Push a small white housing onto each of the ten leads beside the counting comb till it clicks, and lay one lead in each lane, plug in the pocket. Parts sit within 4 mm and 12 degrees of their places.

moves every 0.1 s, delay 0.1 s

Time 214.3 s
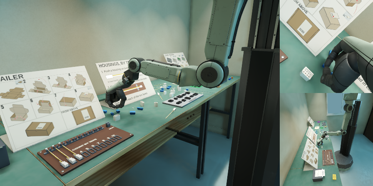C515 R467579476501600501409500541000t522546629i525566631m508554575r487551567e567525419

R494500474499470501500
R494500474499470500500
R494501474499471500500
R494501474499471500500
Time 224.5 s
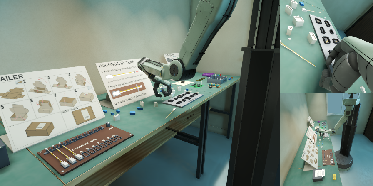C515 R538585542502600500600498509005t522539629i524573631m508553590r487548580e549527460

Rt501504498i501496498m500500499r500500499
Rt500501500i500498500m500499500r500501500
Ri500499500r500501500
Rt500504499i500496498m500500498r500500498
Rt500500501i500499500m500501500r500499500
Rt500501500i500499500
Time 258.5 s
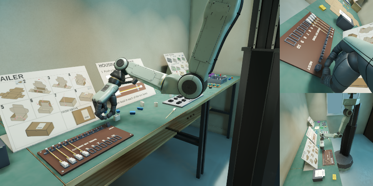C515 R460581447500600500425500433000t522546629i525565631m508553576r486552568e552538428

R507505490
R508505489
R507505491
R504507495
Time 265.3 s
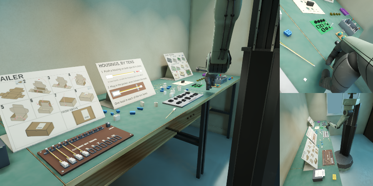C515 R628584584501600502535498593004t522539629i524574631m508552589r487548579e594521472

Rt501505498i501495498m500500498r500500498
Rt500502500i500497500m500500501r500500501
Rt500501500i500498500m499500500r500500501
Rt500505498i501495498m500500497r500501498
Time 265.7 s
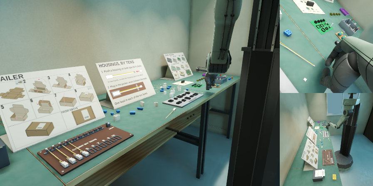C515 R628584584501600502535498594000t523543628i524569630m508552589r487548579e594521472

Rt500500501i500500501m500500501r500501500
Rt500502500i500498500m501500500r500500499
Rt500498502i500502502m500500502r500499502
Ri500501501
R497501502
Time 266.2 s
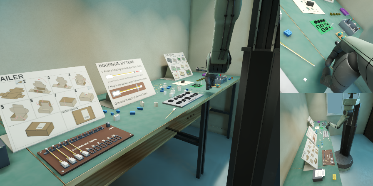C515 R628584584501600502535498594000t522545628i525568630m508552589r487548579e594521472

R492504504
R488507506
R487507506
R488507506
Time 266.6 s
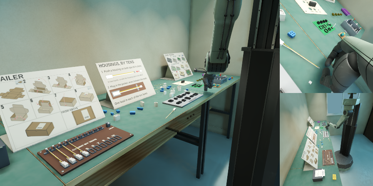C515 R625586586501600502535498594000t522544629i525569631m508552589r487548580e593520473

R489509505
R491511504
R494512503
R498510501
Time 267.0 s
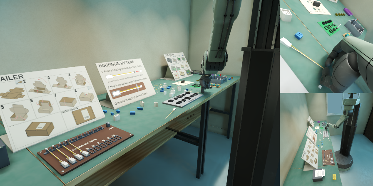C515 R620591588501600501535498594000t522544629i525569631m508552589r487548580e591519476

R500505500
Ri499502501
hold
hold
Rt500503500i500498501
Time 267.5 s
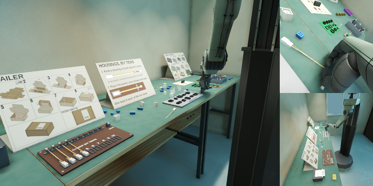C515 R620592589501600502535498594000t522544628i525568630m508552589r487548580e591518476

Rt500504500i500496501
Rt500504500
Rt500504500i501496500
Rt500500499i500499500
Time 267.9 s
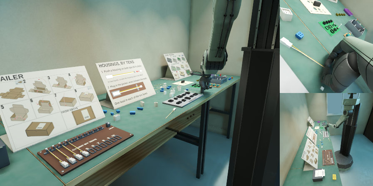C515 R620592589501600502535498593000t522548628i525565630m508552589r487548580e591518477

Rt501505497i501495497m500500498r500501497
Rt501509495i501491495m500500496r500500496
Rt502511495i502490495
Rm500500496r500500497
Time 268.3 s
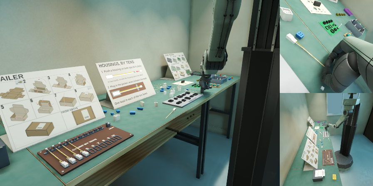C515 R620592589501600502535498593000t523549628i525564629m508552586r487548577e591518477

Rt501510495m500500496r500500497
Rm500500496r500500497
Rm500500496r500501497
Rm500500496r500501497
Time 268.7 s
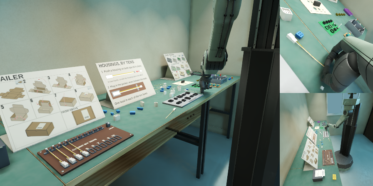C515 R620592589501600502536498593000t523549628i526564630m508552581r487548573e591518476

hold
Rm500501497r500501497
R499495498
R499481498
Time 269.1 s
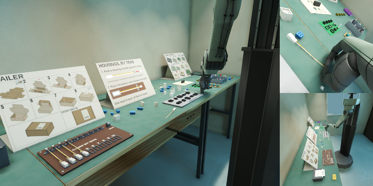C515 R620592589501600502536498593000t523549628i526564630m508553577r487550569e591518476

R500463500m500501499r500501498
R500450499
R493453492499496500500
R481467480499489500500
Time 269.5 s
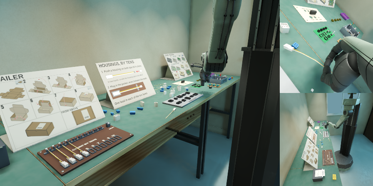C515 R620575588501600503535497594000t523549628i526563630m508554576r487551567e590520474

R471479471500484500500
R463489464500481500500t501508496i501492496
R458496458500478501500t500505497i500494497m500499502r500500502
R455500456499476501500
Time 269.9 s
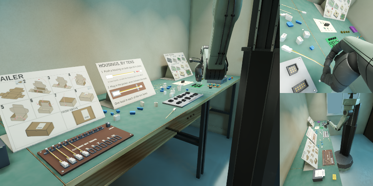C515 R608567577501600503515497599000t523549628i527563630m508554576r487551567e587528463

R454501456499475501500t501507496i500493496m500499502r500499502
R454501455500475501500
R455501455500476501500
R455501456499476501500t502509495i502492495
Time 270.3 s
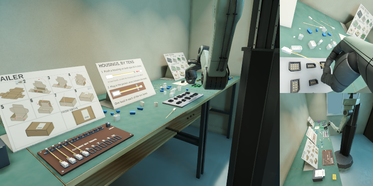C515 R585567556500600505474496596000t522549628i525563630m508553578r487550569e581535447

R455501456499475501500
R455500456499475502500
R455500455499476502500t501510494i500490494m500501499r500501499
R455500455500476501500
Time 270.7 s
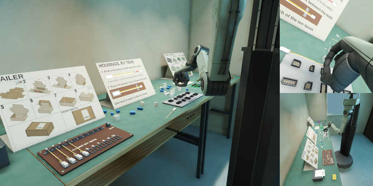C515 R564567538498600505441495581000t524549628i528563630m508553578r487550569e577539434

R454500455500475501500
R454501456499475502500t501511494m500500498r500501499
R455501456499476502500
R455500456499476502500
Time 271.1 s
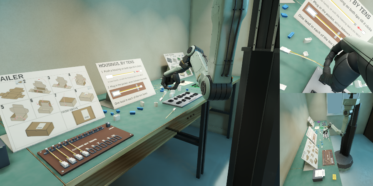C515 R544567519496600505416494554000t523549628i527563630m508554576r487552568e574540424

R455500455499475502500
R455500455499475502500
R455500456499476502500
R455500456499476502500
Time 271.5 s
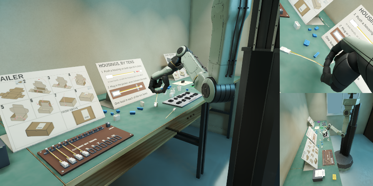C515 R523567500494600503402494520000t523549628i527563630m508554576r487552568e573541418

R455500456499475502500
R455500455499475502500
R455500456499476502500
R454500456498476502500
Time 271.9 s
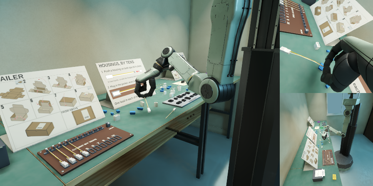C515 R503567481493600500402493483000t523549628i527563630m508554576r487552568e572541418

R454499456498476502500
R455499456499476502500
R455500456499476502500
R454500456498476502500
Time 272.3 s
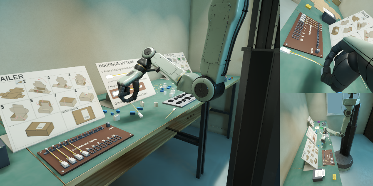C515 R482567462493600497414492449000t523549628i527563630m508554576r487552568e566540424

R456502457498477502500
R464512465498480502500
R474521474498486501500
R486523486499493501500
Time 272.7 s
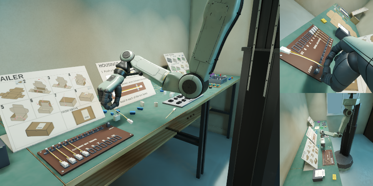C515 R464571446494600493435490425000t523549628i527563630m508554576r487552568e554538429

R496521495
R500513500
hold
R500500500500500501500
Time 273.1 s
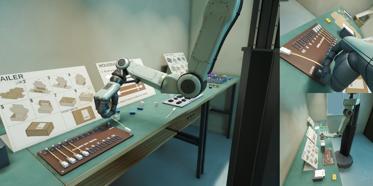C515 R462578444493599492437490423000t523549628i527563630m508554576r487552568e552537429

hold
R500500499
R503504496501502497500
R507509493501504494500
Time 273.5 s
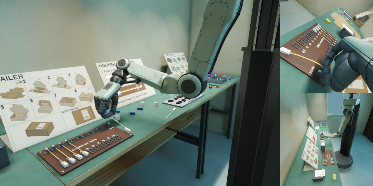C515 R462578444493599492437490423000t523549628i527563630m508554576r487552568e552537429

R509513491502504493500
R509514491502504493500
R506512494501503495500
R502509498
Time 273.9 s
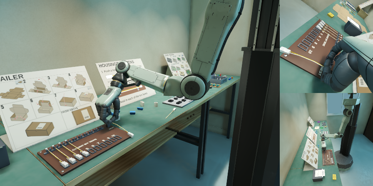C515 R466584440503600494432498427000t523549628i527563630m508554576r487552568e554538426

R499505500t502511493
R497501502500500500500
hold
R499500501
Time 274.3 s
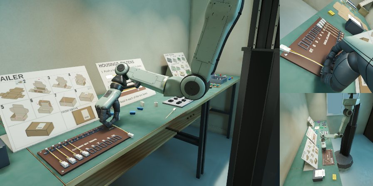C515 R466586440504600494431499427000t523549628i527563630m508554576r487552568e554538426

R499500501
R498500501
hold
hold
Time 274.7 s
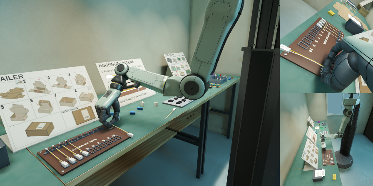C515 R465586440504600494431499427000t523549628i527563630m508554576r487552568e554538426

hold
hold
R500499501
R501499500
hold
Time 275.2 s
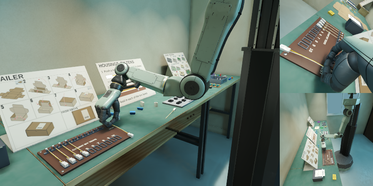C515 R465586440504600494431499427000t523549628i527563630m508554576r487552568e554538426

hold
hold
R499500500
R499500501
R499500501
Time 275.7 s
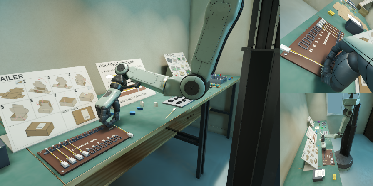C515 R465586440504600494431499427000t523549628i527563630m508554576r487552568e554538426

hold
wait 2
R500500500
R501500499
hold
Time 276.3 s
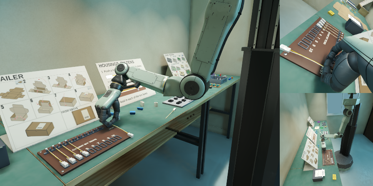C515 R465586440504600494431499427000t523549628i527563630m508554576r487552568e554538426

R501500500500500499500
R500500501
R499500501
R498500501
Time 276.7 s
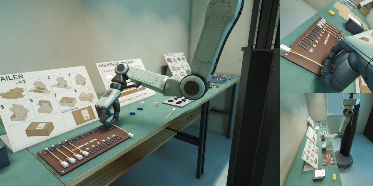C515 R466586440505600494431499427000t523549628i527563630m508554576r487552568e554538426

hold
hold
R500500500
Rt503511493
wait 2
R498500501
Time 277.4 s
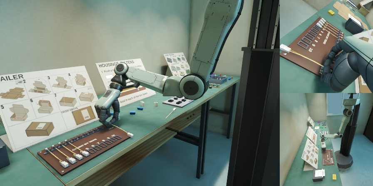C515 R465586441505600494431499427000t523549628i527563630m508554576r487552568e553538426

R496499503
R495499503
R496500503
R496500503
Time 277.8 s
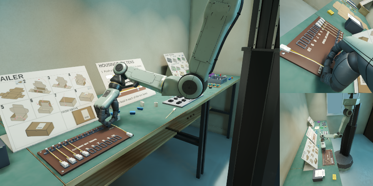C515 R464586441505600494432499427000t524549628i527563630m508554576r487552568e552538427

hold
hold
hold
R499500501
R502500499
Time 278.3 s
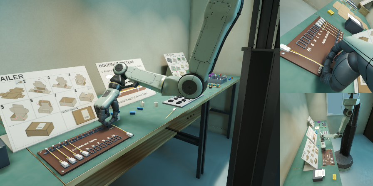C515 R464586441505600494432499427000t524549629i527563630m508554576r487552568e552537427

R502499498
R502496498500500500500
R502488499
R500481498
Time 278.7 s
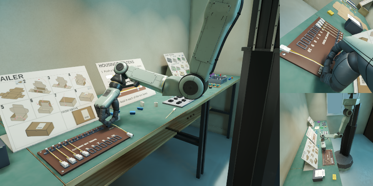C515 R465584441505600495431499427000t524549629i527563630m508554576r487552568e553538427

R490478492
R479479483
R470488475
R464498470
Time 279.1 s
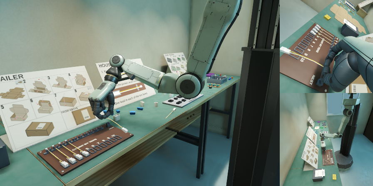C515 R458575436505600495431499427000t524549629i527563630m508554576r487552568e549537427

R461502467
R461502467
R463502469
R467503473
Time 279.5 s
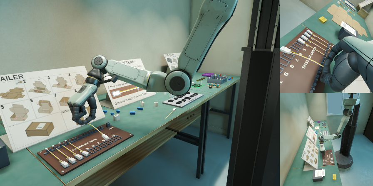C515 R441576422506600495432500427000t524549629i527563630m508554576r487552568e538533426

R477507481
R488510490
R496507497
R499502500
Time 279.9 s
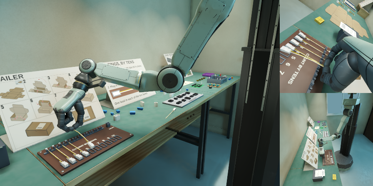C515 R432579415506600495432500427000t524549629i527563630m508554576r487552568e530530425

hold
hold
R499504499502498499500
R498507498504496499500
